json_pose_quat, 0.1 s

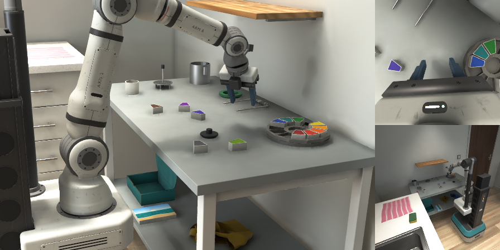R 591 76 85, 35 28 -89, 65 -76 1, 59. Base. Camera -192 -1280 498, 38 87 -31, 92 -40 1
{"arm": {"position": [0.591, 0.076, 0.085], "rotation": [0.074, -0.913, -0.336, -0.219], "gripper": 0.059}, "base": [0.000, 0.000, 0.000]}

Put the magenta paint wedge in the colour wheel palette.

{"arm": {"position": [0.560, 0.139, 0.085], "rotation": [0.086, -0.896, -0.383, -0.207]}}
